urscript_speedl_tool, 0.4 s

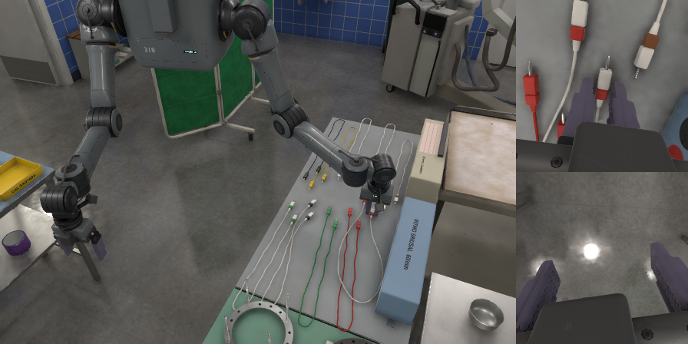R -523 895 725, 0 100 0, -98 0 19, 94. L 354 971 937, 5 99 14, 94 0 -34, 19. Base. Camera 996, -2 65 76, 100 3 0

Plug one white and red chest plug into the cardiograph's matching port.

speedl(in_tool([0.000, 0.000, 0.000, 0.00, 0.00, 0.00]), a=5) # right
rq_move(0) # right
speedl(in_tool([-0.001, 0.001, 0.014, 0.00, 0.00, 0.00]), a=5) # left
rq_move(255) # left
set_base([0.000, 0.000, 0.000])
